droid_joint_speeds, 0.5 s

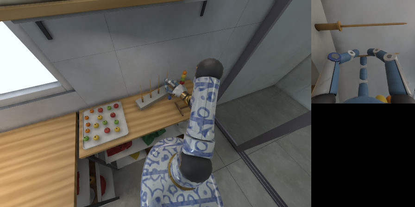R joints 17 52 -7 120 125 93 -138, 607 1 124, 82 57 6, 26 -47 85, 15, tips 0 -20 146, 19 9 147, -5 4 146. Torso joints 483. Base. Camera 13 144 697, 58 -6 -81, -10 -99 0

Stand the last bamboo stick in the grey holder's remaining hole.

[0.00, 0.00, 0.00, 0.00, 0.00, 0.00, 0.00, 0.82, 0.000, -0.016, 0.000, 0.011, 0.003, 0.001, -0.015, 0.009, 0.003, 0.000, 0.000, 0.000, 0.000]
